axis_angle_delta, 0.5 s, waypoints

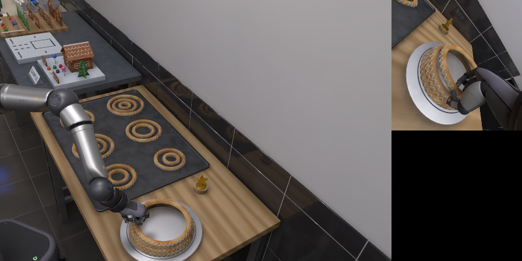R 20 -721 64, 0 1 -100, 50 -87 0, 3, tips 15 29 91, 15 52 91, 5 38 53, -8 36 47. Base. Camera -652 -1095 1022, 77 23 -60, 35 -93 9

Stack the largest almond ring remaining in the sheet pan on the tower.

position: 1.5 1.0 -0.7; rotation: -0.04 0.05 -1.00 5.4; gripper: 0.0; thumb: 0.0 0.7 -0.3; index: 0.2 -0.9 -0.6; middle: 0.0 0.0 0.0; ring: 0.0 0.0 0.0
base: 0.0 0.0 0.0
